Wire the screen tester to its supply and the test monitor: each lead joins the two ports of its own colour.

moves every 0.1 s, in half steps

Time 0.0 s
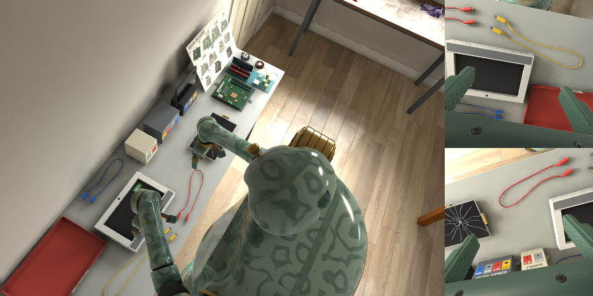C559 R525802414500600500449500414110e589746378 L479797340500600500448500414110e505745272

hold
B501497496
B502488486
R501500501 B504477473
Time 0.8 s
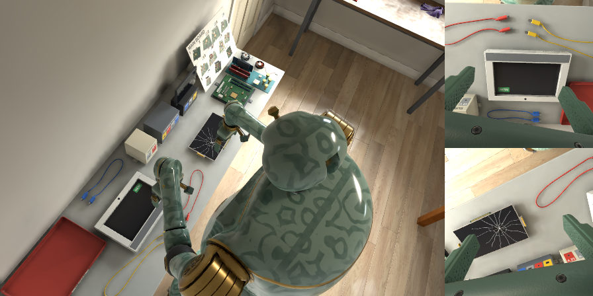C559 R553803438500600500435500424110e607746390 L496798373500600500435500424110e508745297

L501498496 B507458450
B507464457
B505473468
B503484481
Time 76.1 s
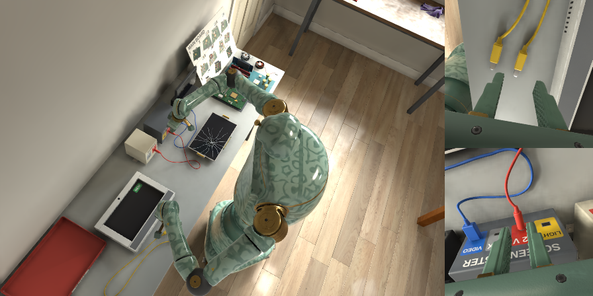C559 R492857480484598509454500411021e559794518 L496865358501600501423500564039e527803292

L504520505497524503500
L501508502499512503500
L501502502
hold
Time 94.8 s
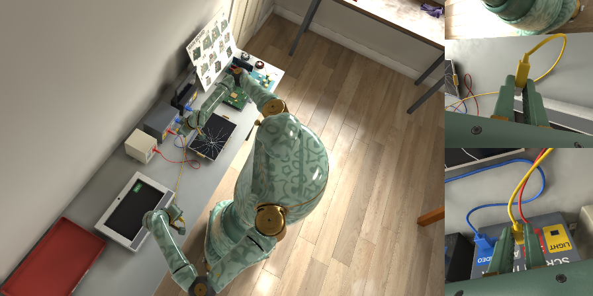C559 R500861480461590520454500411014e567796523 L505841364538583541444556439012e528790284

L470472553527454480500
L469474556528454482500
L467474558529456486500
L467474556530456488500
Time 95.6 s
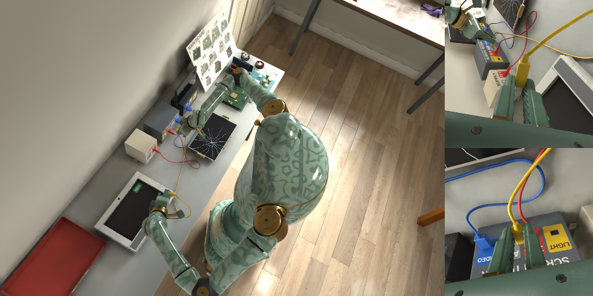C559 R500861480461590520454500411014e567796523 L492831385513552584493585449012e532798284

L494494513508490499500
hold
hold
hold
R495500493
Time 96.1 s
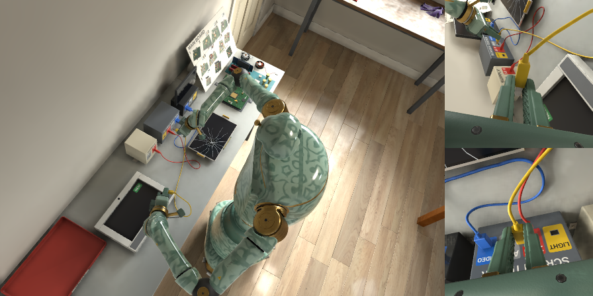C559 R500861480461590520454500411014e567796523 L491831386511550586494587450012e532799284

R490502482
R479506471
R472510463
R470514464501500502500
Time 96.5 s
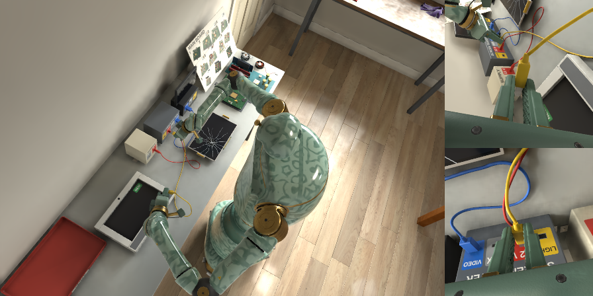C559 R496863475461590520454500411014e562799519 L491831386511550586494587450012e532799284

R474520469
R481520481
R485518493
R489510500e492498494
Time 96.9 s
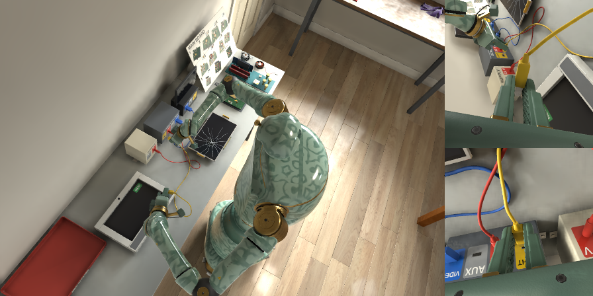C559 R491867470461590520454500411014e557802514 L491831386511550586494587450012e532799284

R494502502
R497498503
hold
hold
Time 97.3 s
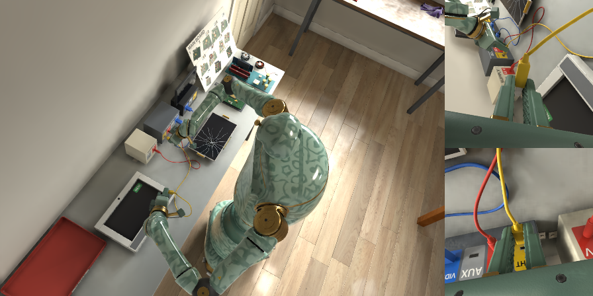C559 R490867471461590520454500411014e556801514 L491831386511550586494587450012e532799284

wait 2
R498498501
R494498502
R491498503
R486498507
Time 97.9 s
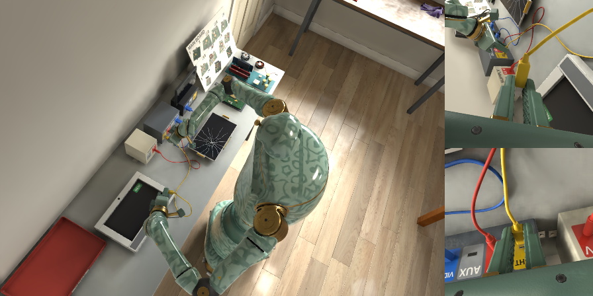C559 R489867471461590520454500411014e556801513 L491831386511550586494587450012e532799284

R482500510
R479500512
R477500512
R475500513
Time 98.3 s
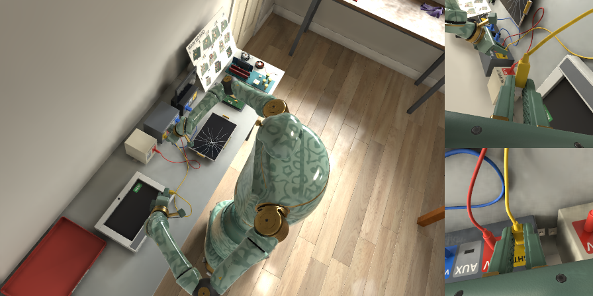C559 R486867472462590519454500411014e555801513 L492831386511550586494587450012e532799284

R477500512
hold
hold
hold
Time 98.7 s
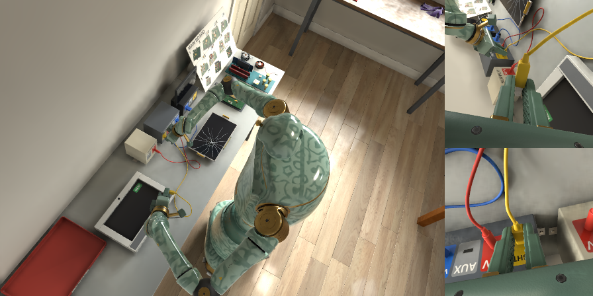C559 R486867472463591519454500411014e555801513 L492831386511550586494587451012e532799284

R492500507
R503500501
R504500501
hold
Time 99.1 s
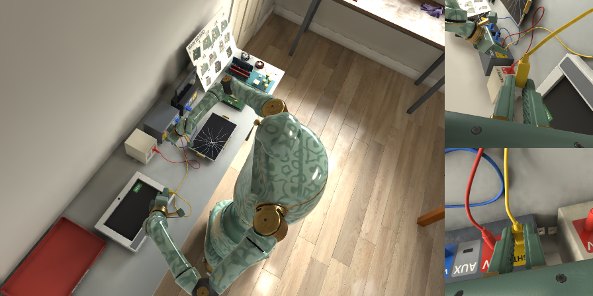C559 R486867472461590520454500411014e556801513 L491831386511550586494587450012e532799284

R504498499
hold
L501498502
R503498501 L497500516
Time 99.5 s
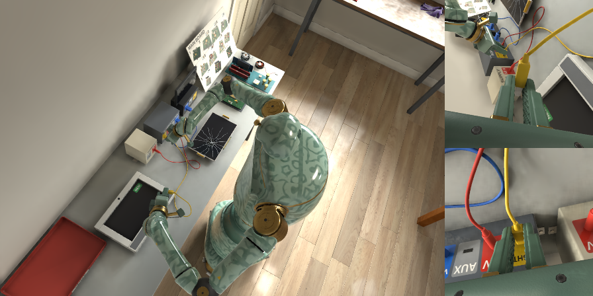C559 R486867472461590520454500411014e556801513 L491831387511550586494587450012e532799284

R501498502 L491502535
R499498503 L479504562
R499498503500502500510 L472506584
R501498502500502500505 L473506586
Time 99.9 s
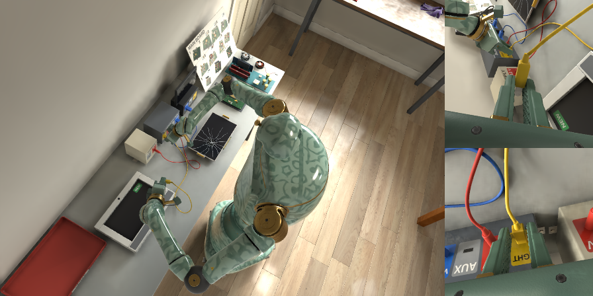C559 R486867473461590520454500411024e556801513 L487832401512550586494587451012e525801294

L476504572
R505496496500500500506 L486504543
R509490495 L494502519
R516472490
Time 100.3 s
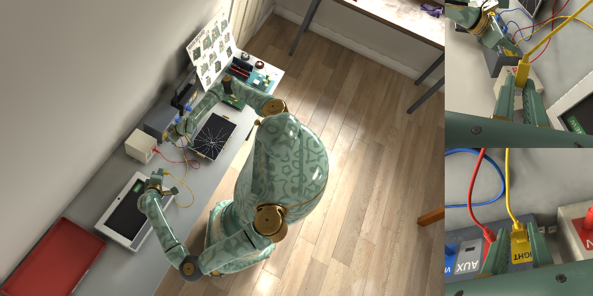C559 R487865472461590520454500411024e556801513 L484833409511550586494587450012e520803303

R521454480498498501500
R521442459492494503500 L502498499
R519436434487490505504
R513436411479486507500
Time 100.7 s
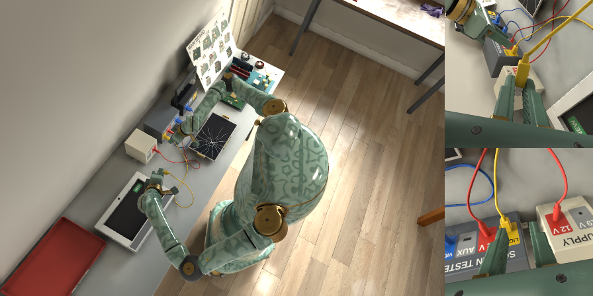C559 R491853461457590511459492409028e556797515 L484833410511550586494587450012e520803303

R506438396475482507503e476488487
R505440392473480507500e470486481
R506438390473480507500e471494478
R506438390473480507500e470500475
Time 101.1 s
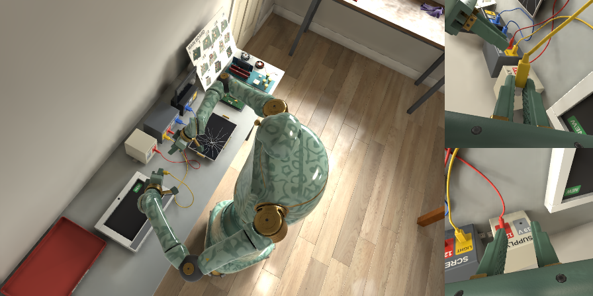C559 R493839438453587487473472408031e550795511 L484833409511550586494587450012e520803303

R506438390470480506505
R505440394472482505500
R508442402475484507500
R506454426480486505500
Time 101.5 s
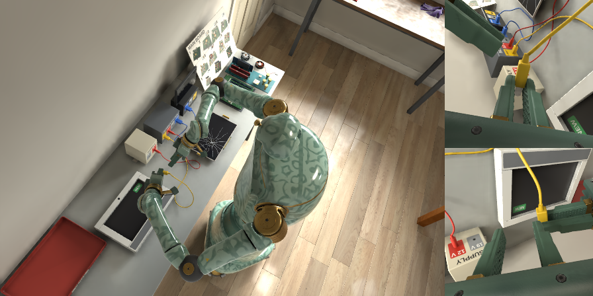C559 R494827416452581465486454412036e543795504 L484833409511550586494587450012e520803303

R504470452486490503500
R503486478
R502496493
hold
hold
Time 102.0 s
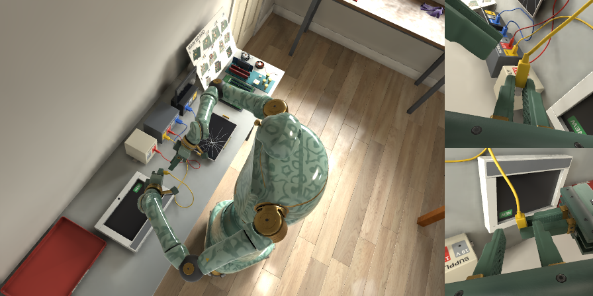C559 R494824412453579460489450414036e541795501 L484833409511550586494587450012e520803303

R495506498500500500497
R490514491500500500495
R484524484
R481530481
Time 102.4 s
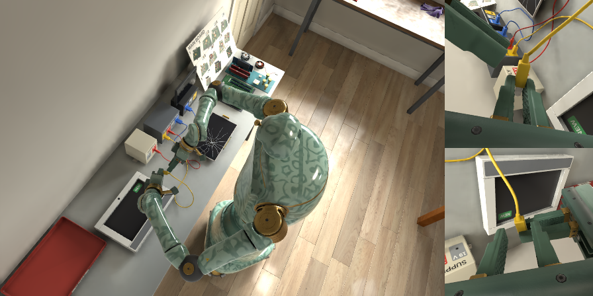C559 R492828410453579460489450414031e540797499 L484833409511550586494587450012e520803303

R482526485
R488520489
R496510495
hold
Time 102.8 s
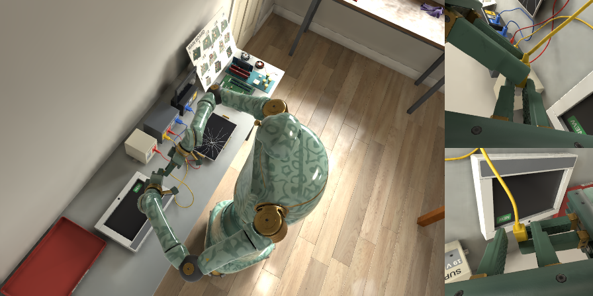C559 R489832407453579460489450414031e539800496 L484833409511550586494587450012e520803303

hold
R500500500500500500488
hold
hold
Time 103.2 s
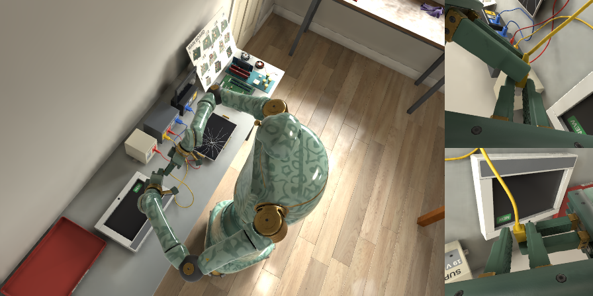C559 R489832407453579460489450414019e539801496 L484833409511550586494587450012e520803303

hold
R500498500500500500481
hold
R500500500
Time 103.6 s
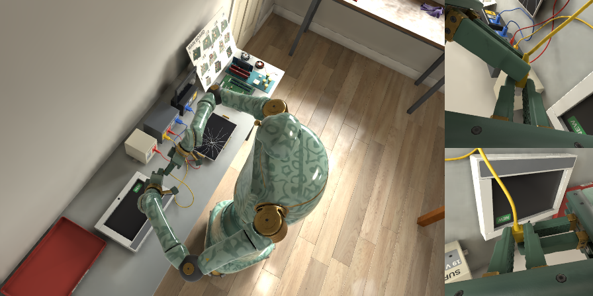C559 R489832407453579460489450414014e539801496 L484833410511550586494587450012e520803303

hold
hold
hold
L502498499500500500510
L502498499500500500505
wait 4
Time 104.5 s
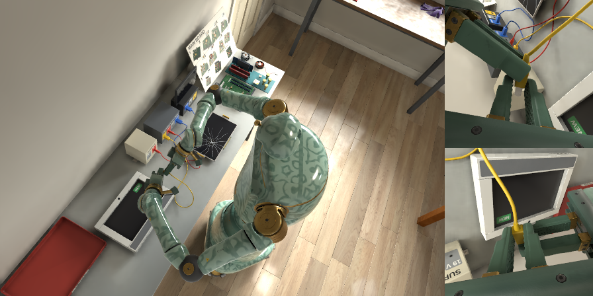C559 R489832407453579460489450414014e539801496 L484833409511550586494587450017e520803303

L500500500
hold
L500498500500500500508
L501498497
L499492485
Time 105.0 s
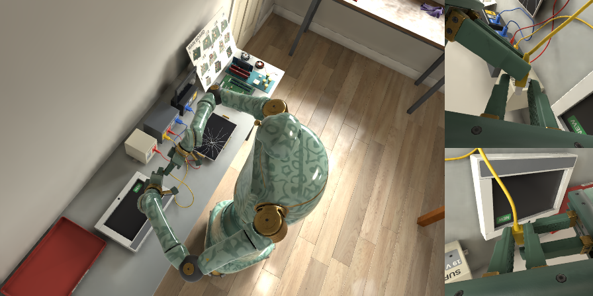C559 R489832407453579460489450414014e539801496 L484833409511550586494587450025e520803303

L496482470
R503498501 L492470454
R503498503 L490462440e513470457
R507500519503502501500 L491466444
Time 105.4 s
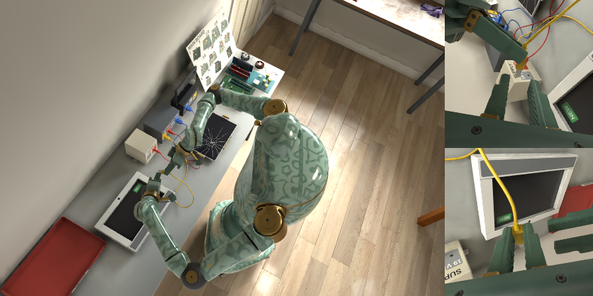C559 R489832408453579461489450414014e539800496 L481826398511550586494587450025e522799297

R516500545504502501500 L495478461
R527500577506504498500 L500488481500500500500
R534500603509506497500
R540502615511508496500
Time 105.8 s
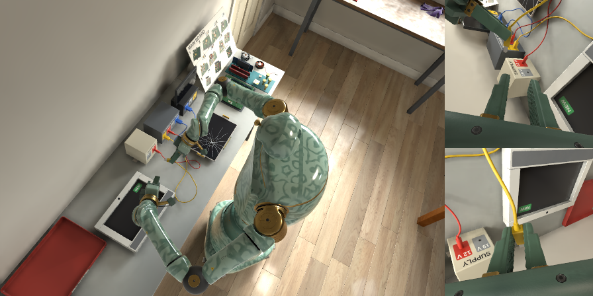C559 R495832425452581467486455412014e547798508 L481824395511550586494587450025e524797293

R542502619511508496500
R542500621513508495500
R542500621513508495500
R542500621511508496500
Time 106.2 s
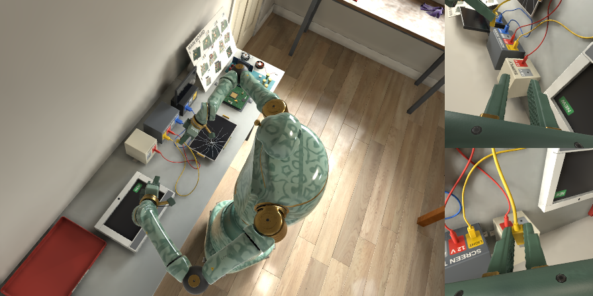C559 R504833451452585476479463409014e566791523 L481824395511550586494587450025e524797293

R542502621511508496500
R540500620514508497500
R540500621514510497500
R542500621511510496500
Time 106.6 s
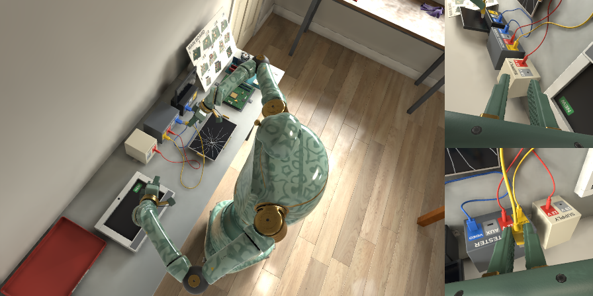C559 R513833477453587487473472408014e589781532 L481824395511550586494587450025e524797293

R542500619511508496500
R542500619511508496500
R542500621511508496500
R542500619513508495500
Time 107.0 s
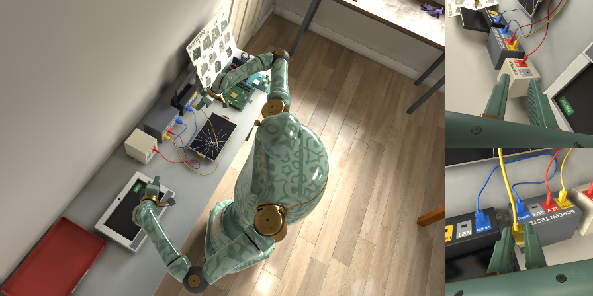C559 R522833503455589497467480408014e609769533 L481824395511550586494587450025e524797293

R542502619513508495500e566468488
R540514613511508496500
R535530606511508496500
R532554597513508495500
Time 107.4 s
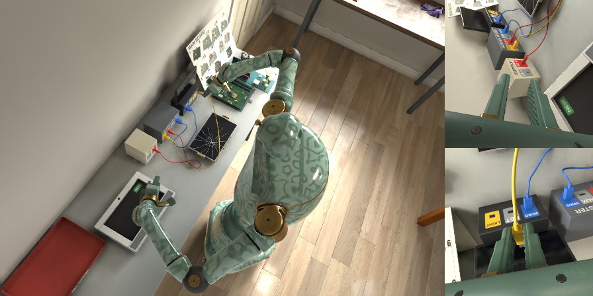C559 R530838526458590507461489409014e620763531 L481824395511550586494587450025e524797293

R525574591513508495500
R523582583511508496500
R521584579511508496500
R519572565510506499500
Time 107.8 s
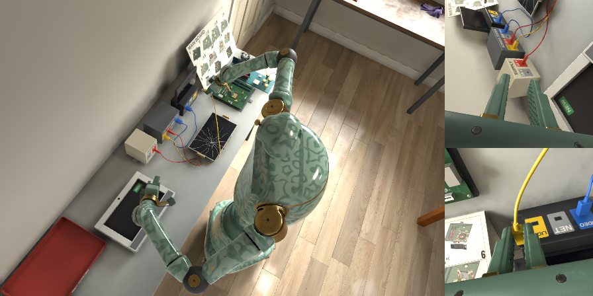C559 R534855544461591516456497410014e617765531 L481824395511550586494587450025e524797293

R513552544508506499500
R507528525
R503512509
hold
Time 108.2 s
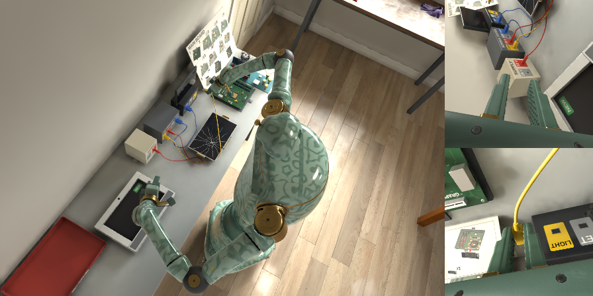C559 R536861549462590519454500411014e614768532 L481824395511550586494587450025e524797293

hold
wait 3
R497498499
hold
hold
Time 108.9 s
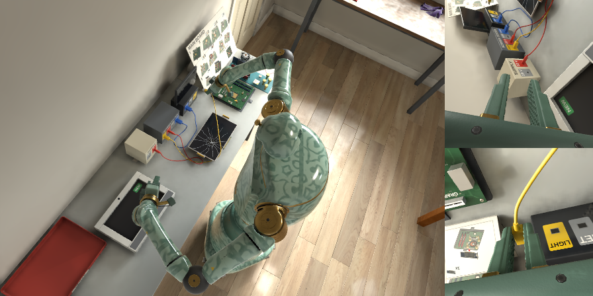C559 R535861549462590519454500411014e614768532 L481824395511550586494587450025e524797293

hold
R498502494
R491506486
R483512476
R476518468
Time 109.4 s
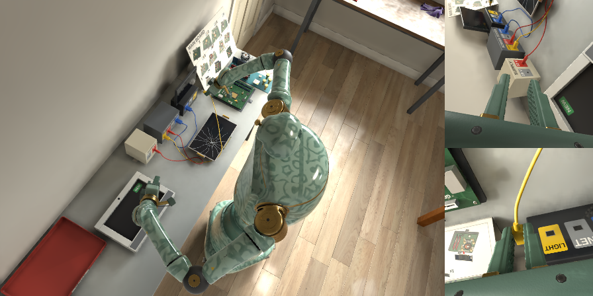C559 R533862546462590519454500411014e612769533 L481824395511550586494587450025e524797293

R475520464
R475520464
R476516474
R480510484
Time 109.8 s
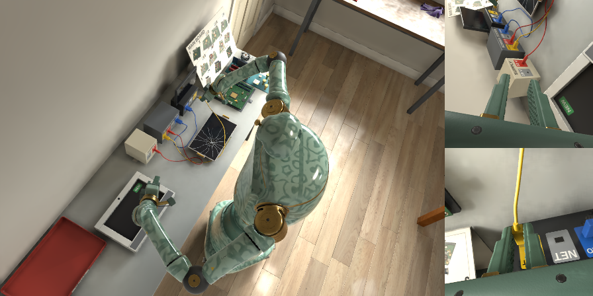C559 R528867539462590520454500411014e607774533 L481824395511550586494587450025e524797293

R487504492
R491500499
hold
hold
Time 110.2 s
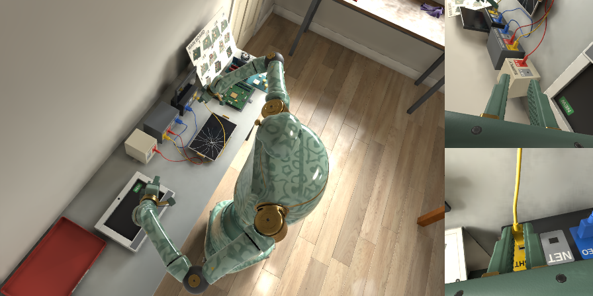C559 R525867539462590520454500411014e605775533 L481824395511550586494587450025e524797293

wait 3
R503500501
hold
R502500499
hold
hold
R500498500
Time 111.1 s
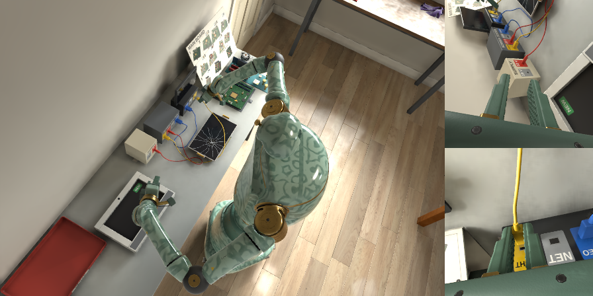C559 R526867539462590520454500411014e605775533 L481824395511550586494587450025e524797293

R498498501
R494498502
R489498504
R486498507
